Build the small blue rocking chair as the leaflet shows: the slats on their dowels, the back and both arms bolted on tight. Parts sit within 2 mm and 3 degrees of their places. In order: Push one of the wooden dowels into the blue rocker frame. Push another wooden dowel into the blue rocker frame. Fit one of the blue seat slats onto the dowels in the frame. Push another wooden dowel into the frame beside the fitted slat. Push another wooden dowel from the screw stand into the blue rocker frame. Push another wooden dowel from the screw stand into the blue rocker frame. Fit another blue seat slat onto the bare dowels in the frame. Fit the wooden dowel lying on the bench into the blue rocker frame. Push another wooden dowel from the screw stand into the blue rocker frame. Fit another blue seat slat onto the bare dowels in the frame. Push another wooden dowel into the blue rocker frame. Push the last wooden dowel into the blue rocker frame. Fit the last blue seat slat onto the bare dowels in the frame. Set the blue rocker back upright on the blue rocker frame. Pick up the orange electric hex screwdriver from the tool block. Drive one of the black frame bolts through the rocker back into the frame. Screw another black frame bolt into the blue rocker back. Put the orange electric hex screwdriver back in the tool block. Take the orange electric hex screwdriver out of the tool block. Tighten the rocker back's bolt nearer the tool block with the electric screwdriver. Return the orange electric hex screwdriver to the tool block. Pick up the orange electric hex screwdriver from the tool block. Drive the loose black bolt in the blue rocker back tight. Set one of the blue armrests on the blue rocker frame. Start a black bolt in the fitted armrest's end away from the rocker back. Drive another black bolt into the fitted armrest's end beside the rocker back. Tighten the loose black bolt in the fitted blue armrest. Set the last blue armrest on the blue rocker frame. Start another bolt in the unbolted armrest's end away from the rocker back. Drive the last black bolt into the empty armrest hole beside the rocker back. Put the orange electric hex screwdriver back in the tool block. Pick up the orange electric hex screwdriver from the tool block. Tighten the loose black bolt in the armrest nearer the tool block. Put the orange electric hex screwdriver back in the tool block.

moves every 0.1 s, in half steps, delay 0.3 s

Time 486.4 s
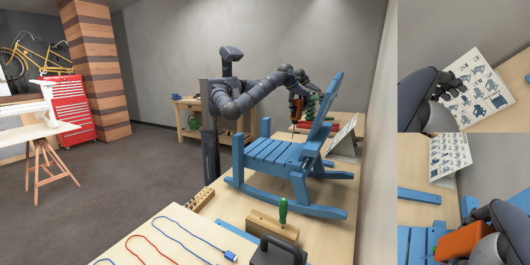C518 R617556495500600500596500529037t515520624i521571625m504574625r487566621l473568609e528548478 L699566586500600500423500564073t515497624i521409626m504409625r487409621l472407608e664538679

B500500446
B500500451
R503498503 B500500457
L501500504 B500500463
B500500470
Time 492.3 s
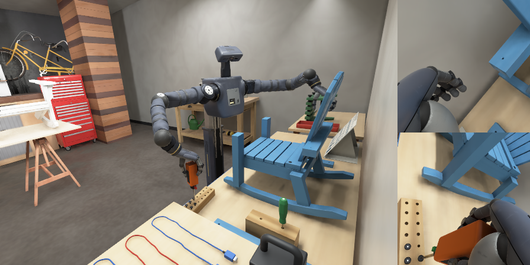C518 R483611451505600494594497534037t515520624i521571625m504574625r487566621l473568609e445535513 L681566537500600500448500585073t515497624i521409626m504409625r487409621l472407608e678538636

hold
hold
Rt501532490m501487496r500498500
hold
hold
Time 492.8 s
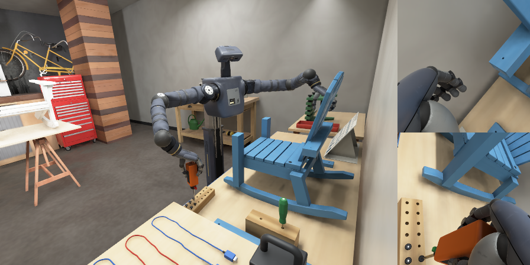C518 R483612451505600494594497534037t515520624i521571625m504574625r487566621l473568609e445535513 L681566537500600500448500585073t515497624i521409626m504409625r487409621l472407608e678538636

hold
hold
R500478500
R500452500
R500430497
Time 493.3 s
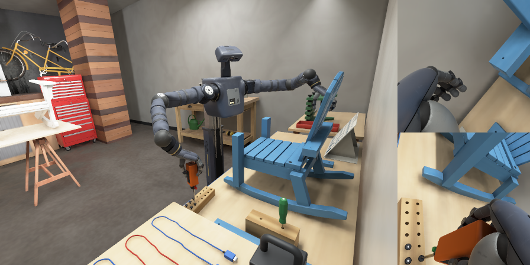C518 R483612451506600494594497534037t514520624i522571625m505574625r486566621l473568609e445535513 L681566537500600500448500585073t515497624i521409626m504409625r487409621l472407608e678538636

R503426503
R517426508500498500500
R537430514
R562434523500496500500
R582436531500496500500
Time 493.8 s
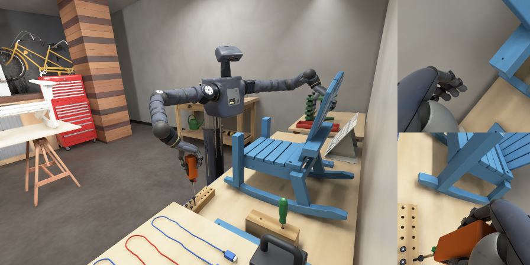C518 R483598451505600494594497534037t514520624i522571625m505574625r486566621l473568609e443530516 L681566537500600500448500585073t515497624i521409626m504409625r487409621l472407608e678538636

R592436535500496500500
R592436535500496500500
R591438534499496499500
R591438534499496499500
R591438534501496499500
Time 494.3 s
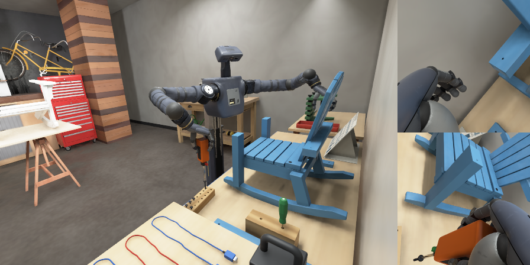C518 R502581458505600494593498537037t514520624i522571625m505574625r486566621l473568609e442528517 L681566537500600500448500585073t515497624i521409626m504409625r487409621l472407608e678538636

R591438534501494499500
R592438532e551560449
R592438532500496500500e562548446
R592438535500496500500t503532490r501497499e578542442
R592438535500494500500e585530443
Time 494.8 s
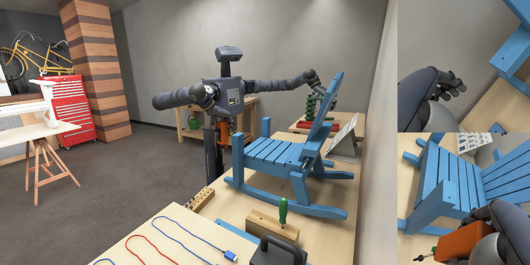C518 R526565467506600494591497541037t514520624i522571625m505574625r486566621l473568609e451540507 L681566537500600500448500585073t515497624i521409626m504409625r487409621l472407608e678538636

R592442535
R595446535500496500500
R598454538500494500500
R600462538
R603472538500496497500
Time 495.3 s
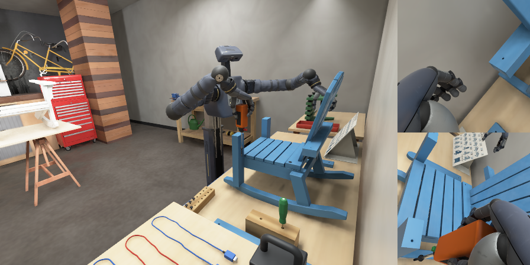C518 R551550475505600494590498544037t516520624i522571625m505574625r487565621l473568609e474547492 L681566537500600500448500585073t515497624i521409626m504409625r487409621l472407608e678538636

R605482539500494497500
R606490541
R606498541500496500500
R606504541500496500500
R606506541499494499500e585492503
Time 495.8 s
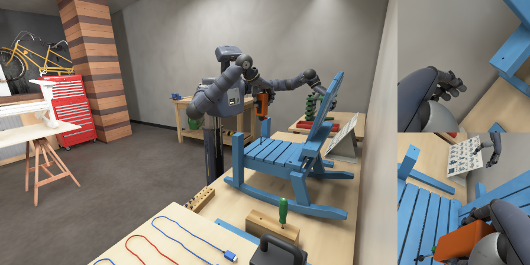C518 R578543485506600495587497549037t516520624i522571625m505574625r487565621l473568609e500545485 L681566537500600500448500585073t515497624i521409626m504409625r487409621l472407608e678538636

R605506539e583486507
R605508539499496499500
R605508539500494500500
R605508539
R605506539500496497500
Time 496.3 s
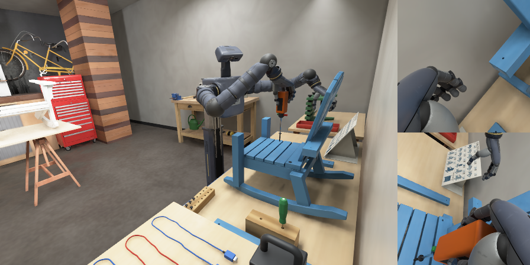C518 R607544496505600495585498552037t516520624i522571625m505574625r487565621l473568609e524543487 L681566537500600500448500585073t515497624i521409626m504409625r487409621l472407608e678538636

R605506539500496497500
R600508538499496499500
R591510534499496499500
R558522521
R525532508
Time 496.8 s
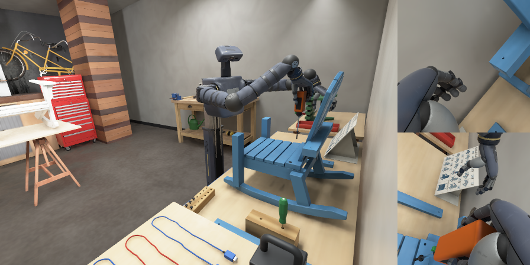C518 R635547506505600496583498556037t516520624i522571625m505574625r487565621l473568609e548539496 L681566537500600500448500585073t515497624i521409626m504409625r487409621l472407608e678538636

R503524500
R497506497
hold
R500498503
R500498503t501532490
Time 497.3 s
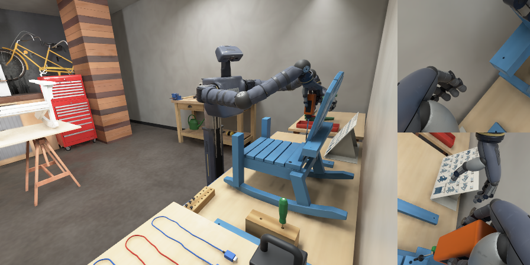C518 R646553510506600495582498557037t516520624i522571625m505574625r487565621l473568609e554540499 L681566537500600500448500585073t515497624i521409626m504409625r487409621l472407608e678538636

hold
R496498499
hold
hold
hold
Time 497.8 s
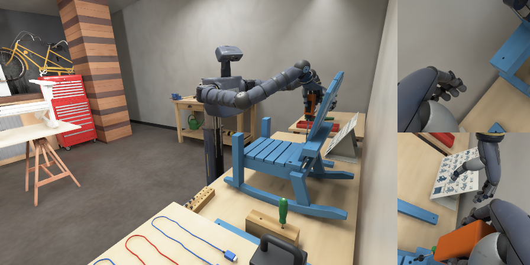C518 R646553510506600495582498557037t516520624i522571625m505574625r487565621l473568609e554540499 L681566537500600500448500585073t515497624i521409626m504409625r487409621l472407608e678538636

R493506501
R487514501
R489512500
R494504500
hold
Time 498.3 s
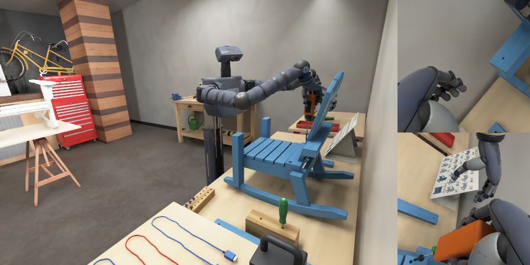C518 R645554510506600495582498557037t516520624i522571625m505574625r487565621l473568609e553542499 L681566537500600500448500585073t515497624i521409626m504409625r487409621l472407608e678538636

hold
R500498500
hold
hold
R500498500
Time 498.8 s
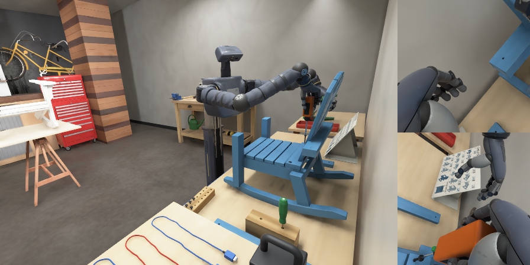C518 R644556510506600495582498557037t516520624i522571625m505574625r487565621l473568609e552543498 L681566537500600500448500585073t515497624i521409626m504409625r487409621l472407608e678538636

R500500500
R500502500
R500504500
R500506500
R500506500
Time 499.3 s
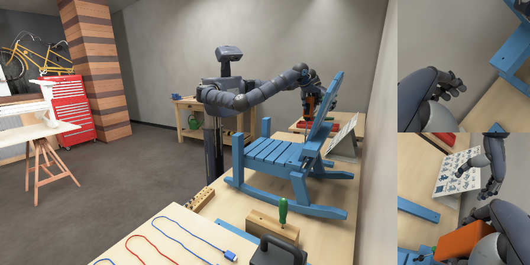C518 R644556510506600495582498557037t516520624i522571625m505574625r487565621l473568609e552543498 L681566537500600500448500585073t515497624i521409626m504409625r487409621l472407608e678538636

hold
Rt500532490
R499498501
hold
hold
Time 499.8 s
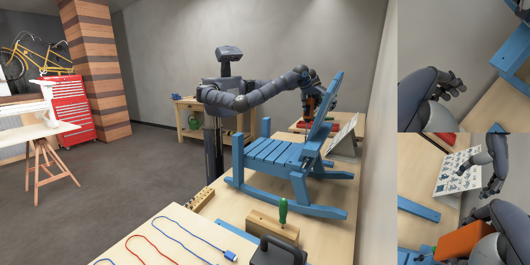C518 R644558510506600495582498557037t516520624i522571625m505574625r487565621l473568609e552544498 L681566537500600500448500585073t515497624i521409626m504409625r487409621l472407608e678538636

R497504500
R494514500e489506494
R493518501
R493518501
R496518501
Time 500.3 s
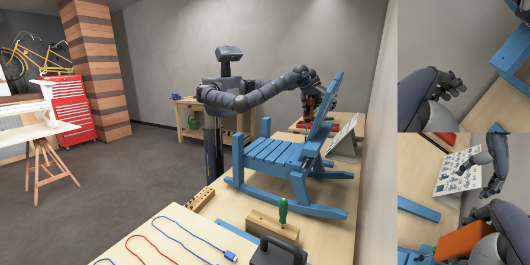C518 R644559510506600495582498557037t515520624i522571625m505574625r487565621l473568609e551545498 L681566537500600500448500585073t515497624i521409626m504409625r487409621l472407608e678538636

R497518500
R500514500
R499516499
R500518497
Rt502533489m499486496
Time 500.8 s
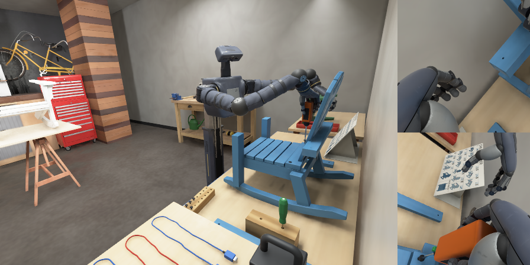C518 R643563510507600495582497557037t515520624i522571625m505574625r487565621l473568609e550547497 L681566537500600500448500585073t515497624i521409626m504409625r487409621l472407608e678538636

hold
hold
R500518497
hold
R500512497t502534489i499484496
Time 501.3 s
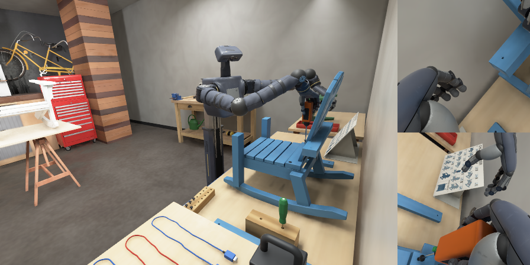C518 R643563510508600495582497557037t514520624i521571625m504574625r487565621l473568609e550548497 L681566538500600500448500585073t515497624i521409626m504409625r487409621l472407608e678538636

R500504497
R500504497
hold
hold
hold
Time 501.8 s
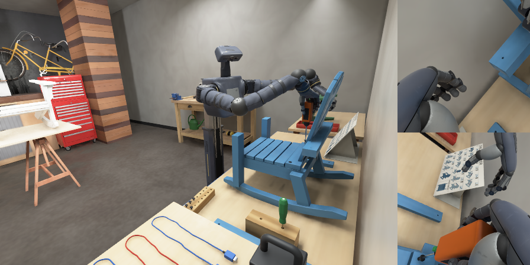C518 R643563510507600495582497557037t515520624i521571625m504574625r487565621l473568609e550547497 L681566537500600500448500585073t515497624i521409626m504409625r487409621l472407608e678538636

R499494499t502533489
R499484499
R500474500
R499468501
R499468501t501532490i500484496
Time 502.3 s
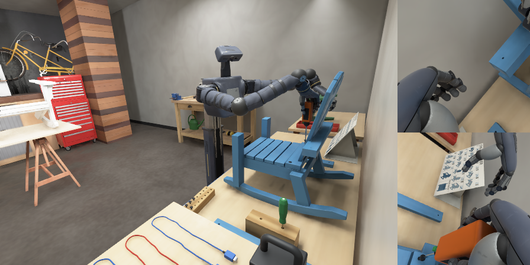C518 R643563510506600495582498557037t515520624i521571625m504574625r487565621l473568609e550547497 L681566537500600500448500585073t515497624i521409626m504409625r487409621l472407608e678538636

R501472501
R508472500
R513474499
R508484500
R501492501
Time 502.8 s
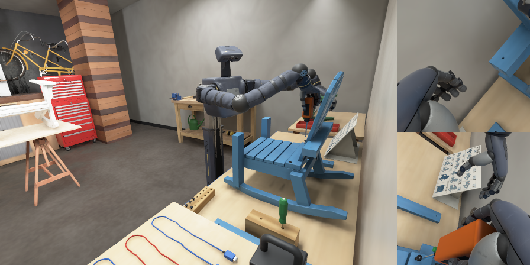C518 R643556510506600495582498557037t515520624i522571625m504574625r487565621l473568609e552542498 L681566537500600500448500585073t515497624i521409626m504409625r487409621l472407608e678538636

hold
hold
R497512500t501531490i499485496m501487496
R496526501503500500500
R493530501
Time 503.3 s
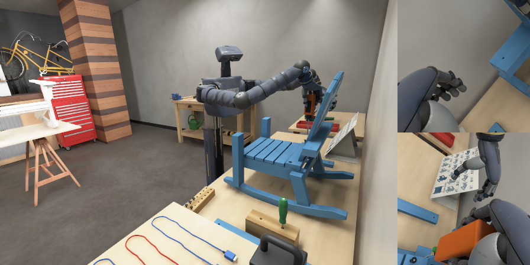C518 R645553509506600495582498557037t515520624i522571625m504574625r487565621l473568609e554540499 L681566537500600500448500585073t515497624i521409626m504409625r487409621l472407608e678538636

R494524500503500500500
R497514500
hold
R499498501
hold
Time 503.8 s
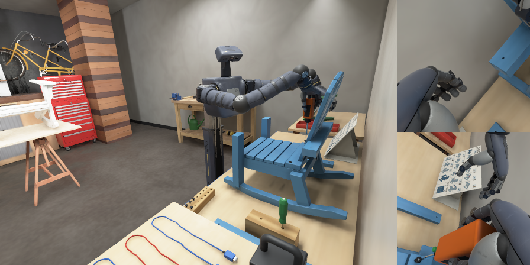C518 R644559509506600497582497557038t515520624i521571625m505574625r487565621l473568609e552545498 L681566537500600500448500585073t515497624i521409626m504409625r487409621l472407608e678538636

hold
R497502500
R496508501
R497508503
R499504501
